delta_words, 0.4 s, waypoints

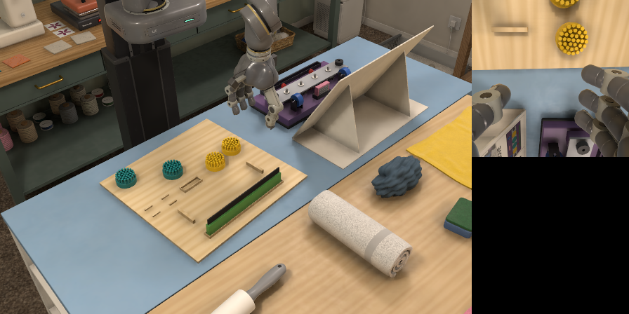R 20 807 1170, -6 100 8, -68 -10 73, 79, tips 0 -58 177, 30 43 178, 0 44 178, -30 43 178. Base. Camera 1808, -3 64 77, 100 4 0

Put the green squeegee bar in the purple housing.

R left 22 down 7 near 94 tipnear 1 ccw 1 close 32t500517500i500485500m500485500r500485500 B500500500
